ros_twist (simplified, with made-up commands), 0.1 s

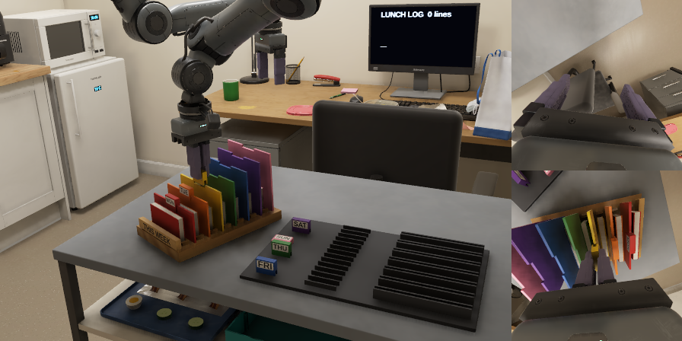R 213 10 982, 0 0 -100, -97 -26 0, 11. L 555 350 1088, 0 0 -100, 0 100 0, 94. Base. Camera -128 -1056 1410, 38 85 -36, 91 -42 -4

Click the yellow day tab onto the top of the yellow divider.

right_twist: {linear: {x: -0.009, y: -0.002, z: -0.024}, angular: {x: 0.00, y: 0.00, z: 0.00}}
right_gripper: {position: 0.000}
left_twist: {linear: {x: 0.000, y: 0.000, z: 0.000}, angular: {x: 0.00, y: 0.00, z: 0.00}}
left_gripper: {position: 0.094}
cmd_vel: {linear: {x: 0.000, y: 0.000}, angular: {z: 0.00}}
